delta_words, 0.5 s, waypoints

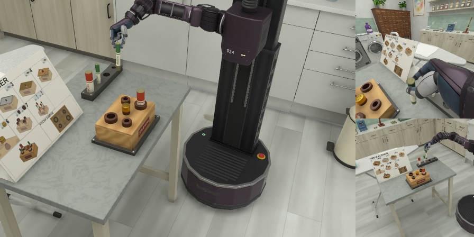R -206 741 1370, 1 75 -67, -100 0 -1, 7, tips 13 24 105, 13 49 106, 5 38 53, -9 35 48, -18 34 43. Base. Camera 996, 3 63 78, 100 -5 0

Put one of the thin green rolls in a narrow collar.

R right 31 down 17 near 121 ccw 10 close 7t501512496i502487495m500500500r500499501l500500500 B500500500
